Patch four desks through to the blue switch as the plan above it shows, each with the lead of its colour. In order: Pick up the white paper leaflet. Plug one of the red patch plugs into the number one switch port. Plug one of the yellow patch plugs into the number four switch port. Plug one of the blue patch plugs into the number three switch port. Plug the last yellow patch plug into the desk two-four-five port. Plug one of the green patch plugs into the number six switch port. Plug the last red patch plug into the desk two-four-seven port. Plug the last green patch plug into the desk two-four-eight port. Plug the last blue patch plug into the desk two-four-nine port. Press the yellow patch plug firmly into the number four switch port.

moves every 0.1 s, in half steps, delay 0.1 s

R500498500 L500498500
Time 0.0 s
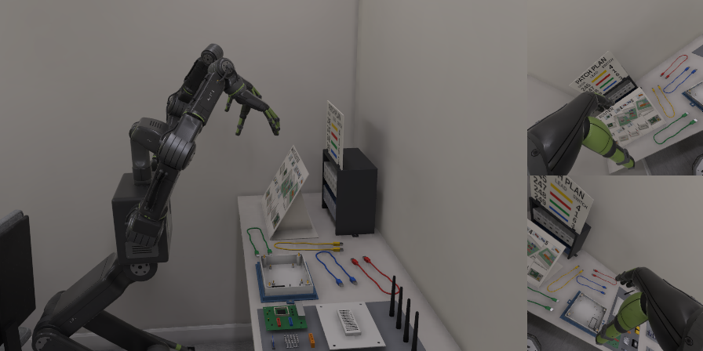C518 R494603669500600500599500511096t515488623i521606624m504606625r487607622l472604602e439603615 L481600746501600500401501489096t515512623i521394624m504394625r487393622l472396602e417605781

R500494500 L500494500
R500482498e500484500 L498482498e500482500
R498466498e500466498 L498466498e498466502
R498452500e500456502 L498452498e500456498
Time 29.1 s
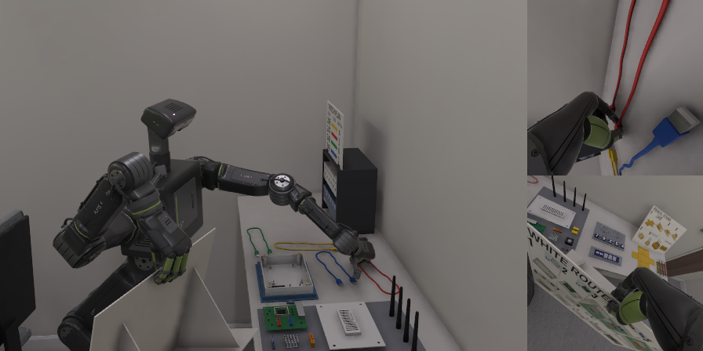C518 R449632493474596508592527473000t516536624i520549625m505548623r488546621l472548609e395630526 L579722674481571568404500473000t515464624i516441625m506457572r490460563l479461557e514658686

Lm500500497r500500497l500500498
Lm500500497r500500497l500500498
hold
Lm500500497r500499497l500499498
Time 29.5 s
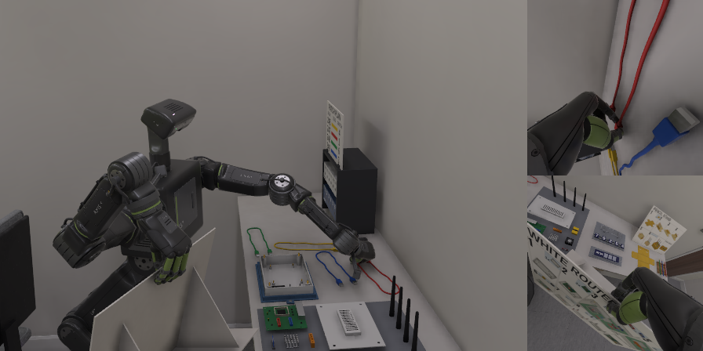C518 R449632493474596508592527473000t516536624i520549625m505548623r488546621l472548609e395630526 L579722674481571568404500473001t515464624i516440625m506456568r490460560l479460554e514658686

hold
L498494502m500500497l500499498
L498488502m500500497r499499499
L499482504
L499476504
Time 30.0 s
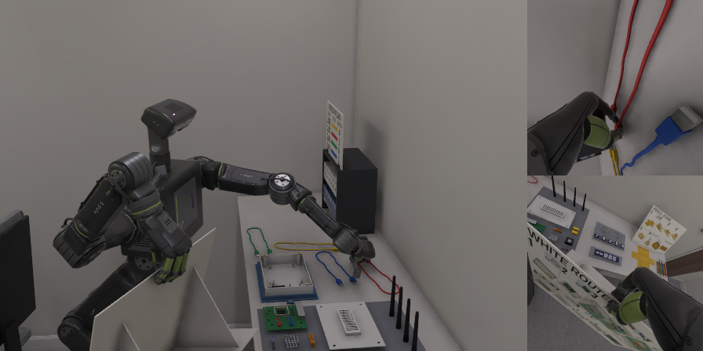C518 R449632493474596508592527473000t516536624i520549625m505548623r488546621l472548609e395630526 L579721674481570568404500473001t515464624i516440625m506456564r490459557l478459552e514658687

L498478502m500499499r500499499l500499499
L498484502
hold
hold
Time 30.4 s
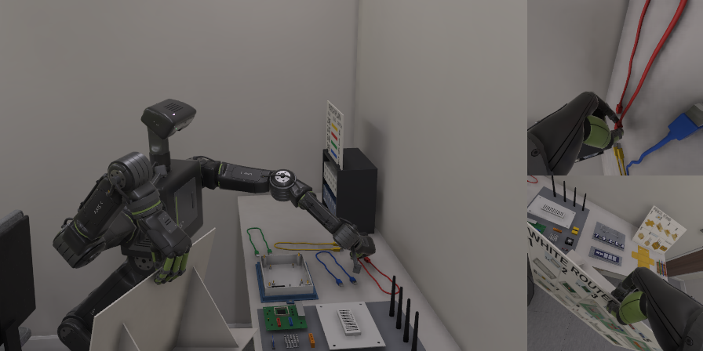C518 R449632493474596508592527473000t516536624i520549625m505548623r488546621l472548609e395630526 L579717674481571568404500473001t515464624i516440625m507455563r490458556l478458551e515655688

hold
L496498511500504500500
L493496521500508500500
L488492540500514498500
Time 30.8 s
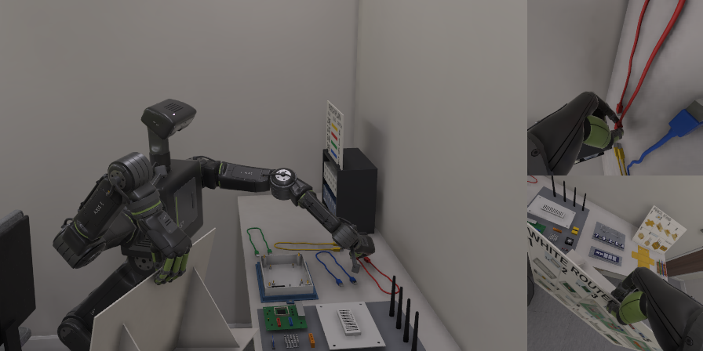C518 R449632493474596508592527473000t516536624i520549625m505548623r488546621l472548609e395630526 L578717675482570569403500475001t515464624i516440625m507455563r490458556l478458551e515655690

Rt497524489 L482492555500520498500
L474490573498526500500t501486495i502514495r500499500
L466490584498530500500t501488496i502512496e495452616
L459490593500534500500t501486495i502514495e481464632
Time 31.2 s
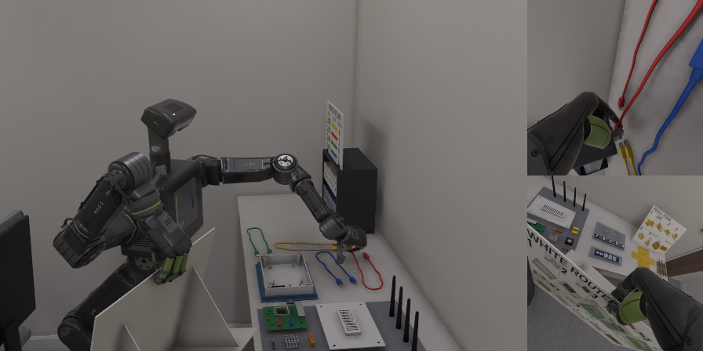C518 R449632493474596508592527473000t515536624i520549625m505548623r488546621l472548609e395630526 L575716688495571571400501492001t515464624i516440625m507455563r490457556l478458551e518647708

L460490595500536500500t501488496i502512496e468482638
L459490593498534500500t502485494i503515494e453498643
L460490595498534500500t501486495i502514495e435510645
L460492595498534500500e418520640
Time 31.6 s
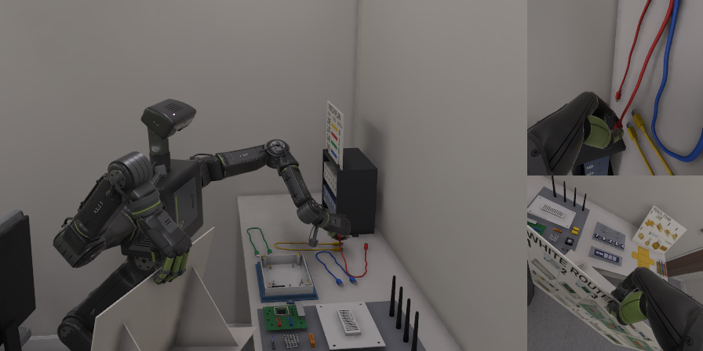C518 R449632494474596508592527473000t515536624i520549625m505548623r488546621l472548609e395630526 L567714709514571569402502518001t515464624i516440625m507455563r490457556l478458551e511642739

L460492597498536498500t502483494i503517494e397522637
L457492593498536498500t503480492i504520492e381528623
L456494596498534498500t503477491i504522490
L453498594498534498500t503475489i503525488
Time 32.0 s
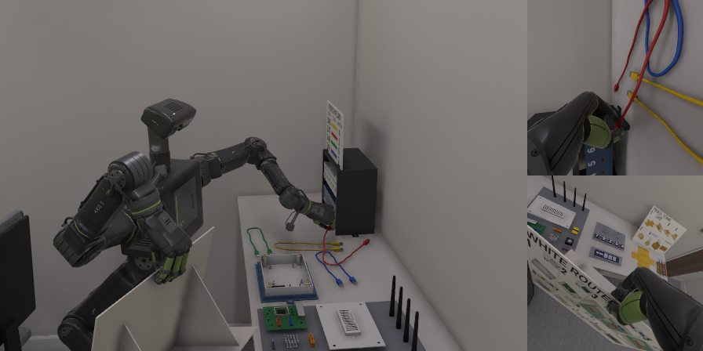C518 R449632494474596508592527473000t515536624i520549625m505548623r488546621l472548609e395630526 L559712729533571562410503544001t515463624i518441625m507455563r490457556l478458551e489647768

L453498594498536498500t504472487i502528486
L453500594498536500500
L455500592498534500500t506473487
L460498583498530498500t507473487
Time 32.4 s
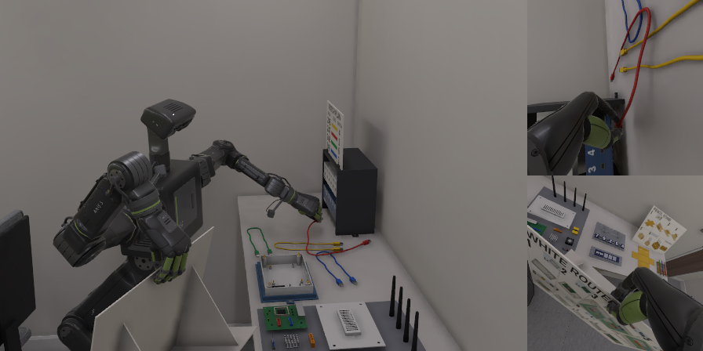C518 R449632494474596508592527473000t515536624i520549625m505548623r488546621l472548609e396630526 L549712751549572549427503568000t513463623i517441625m507455563r490457556l478458551e448654786

L464498572498528498500
L469498561498524498500t506477490i503524489
L479496548500518498500t505485495i501516494r500500499
L485496535500512500500t504489497i501512496
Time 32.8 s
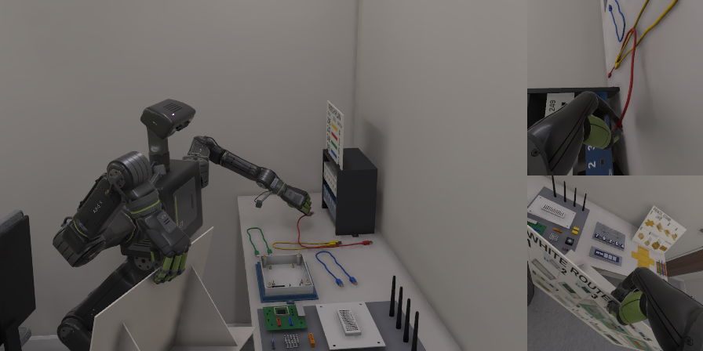C518 R449632494474596508593527473000t515536624i520549625m505548623r488546621l472548609e396630526 L542712763558572539439505579000t515463623i516441625m507455563r490457556l478458551e436649787

L488496526500510500500t502488496
L488498530500508500500i502512496
L488498528500510500500
L488498526500510500500
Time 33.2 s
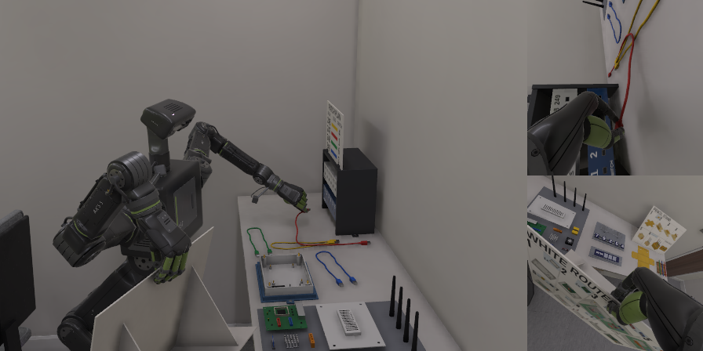C518 R449632494474596508593527473000t515536624i520549625m505548623r488546621l472548609e396630526 L539711770561571535446505584001t518464624i516440625m507455563r490457555l478458551e437635785

L485498535500514500500
L475492562500524500500
L470486583498532500500t499488496e536462484
L484482585498536500500t499486495i502515494e538494494
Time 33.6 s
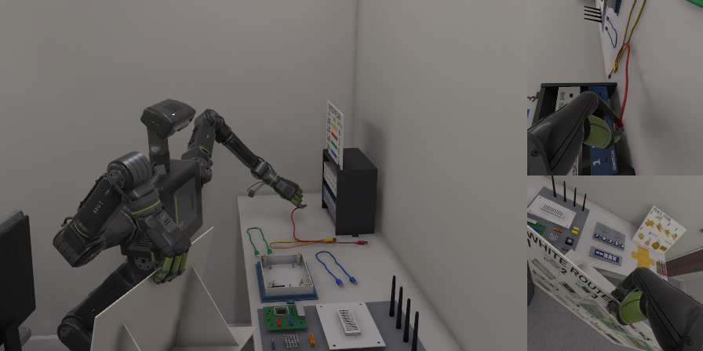C518 R449632494474596508593527473000t515536624i520549625m505548623r488546621l472548609e396630526 L535709780566571526459505591001t518464624i516440625m507455563r490457555l478458551e444621781

L510482577498536500500t500483494i503518493
L545484560498536500500t501480492i504521491
L569488540498532500500t501479491i504522490
L572494524500522500500t501480492i504521491
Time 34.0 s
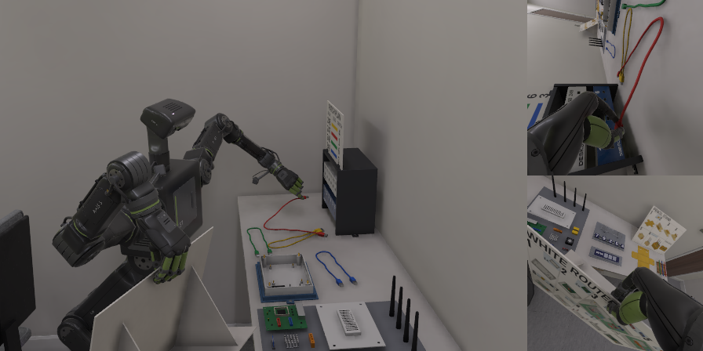C518 R449632494474596508592527473000t515536624i520549625m505548623r488546621l472548609e395630526 L542706794570571504487507599001t517464624i517441625m507455563r490457555l478458551e458630782

L561496515500512500500t501477491i503523490
L540496508502506500500t502474489i503526488
L521496505t504473488i502527487
L510496502t505482493i501520492
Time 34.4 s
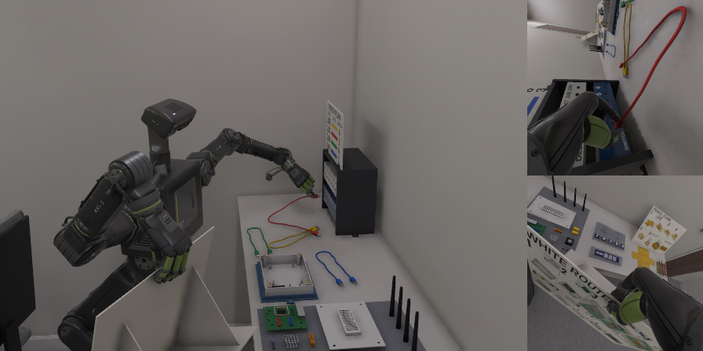C518 R449632494474596508592527473000t515536624i520549625m505548623r488546621l472548609e396630526 L551705797569572500493507600000t514463624i516441625m507455563r490457555l478458551e463643782

L504498499500498498500t505489497i502512496
Lt504489496
hold
hold
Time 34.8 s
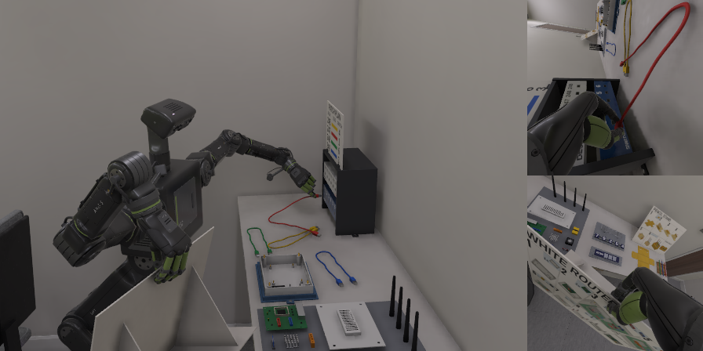C518 R449632494474596508592527473000t515536624i520549625m505548623r488546621l472548609e396630526 L552705796570571500492507599001t516464624i517440625m507455563r490457555l478458551e463643782

L504498501498500500500
L507500505494498501500
L511500504492498501500
L513500506490496501500
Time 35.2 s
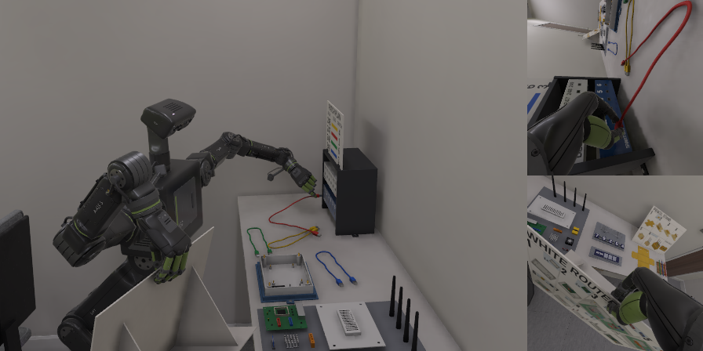C518 R449632494474596508592527473000t515536624i520549625m505548623r488546621l472548609e395630526 L553706797570572499491510599001t517464624i517440625m507455563r490457555l478458551e463645782

L511502506
L507502503496498501500
hold
hold
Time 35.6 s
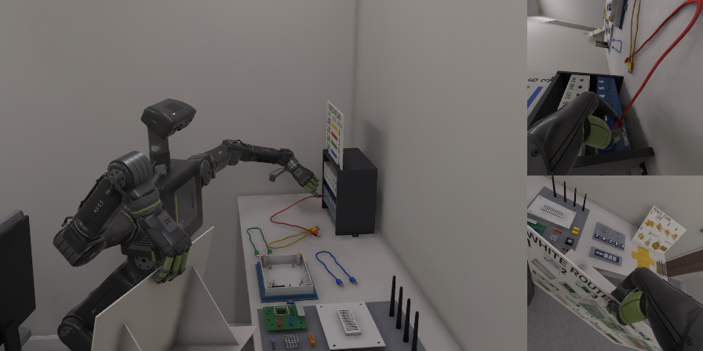C518 R449632494474596508592527473000t515536624i520549625m505548623r488546621l472548609e396630526 L555706798569572497489515598001t517464624i517440625m507455563r490457555l478458551e465653782

L502498500
hold
L500498500
hold
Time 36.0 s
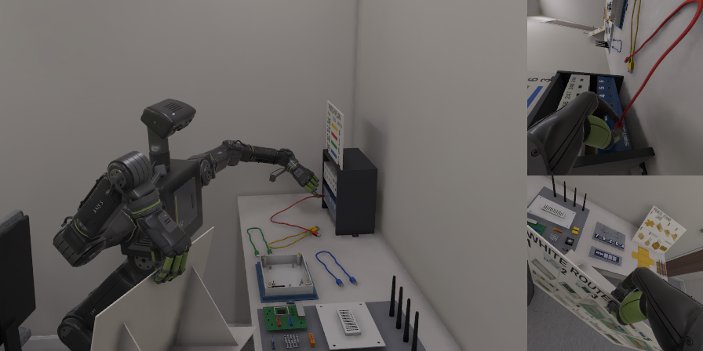C518 R449632494474596508592527473000t515536624i520549625m505548623r488546621l472548609e396630526 L555706798569572497489515598001t517464624i517440625m507455563r490457555l478458551e465653782

hold
hold
hold
L502498500
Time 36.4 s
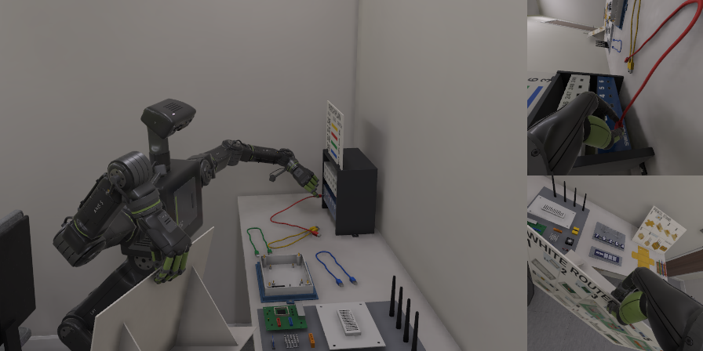C518 R449632494474596508592527473000t515536624i520549625m505548623r488546621l472548609e396630526 L555706798569572497489514598001t517464624i517440625m507455563r490457555l478458551e465653782

L502498498
hold
hold
hold
